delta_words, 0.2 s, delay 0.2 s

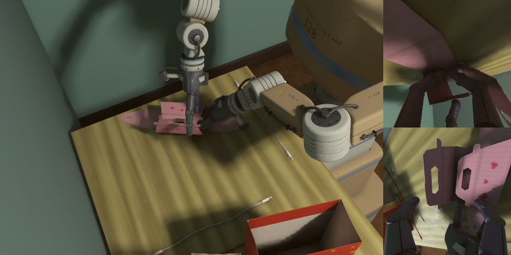R -56 859 682, -5 91 -41, 12 42 90, 112, tips 0 -65 146, 0 64 147. L -43 943 741, -68 70 21, -42 -14 -89, 9, tips 0 13 146, 0 -12 146. Base. Camera 960, -6 80 60, 100 7 0

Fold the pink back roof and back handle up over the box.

R left 3 down 1 tipaway 0 open 1t500501500i500501500 L right 2 down 7 away 1 tipright 1 open 21t500500500i500479505 B500500500
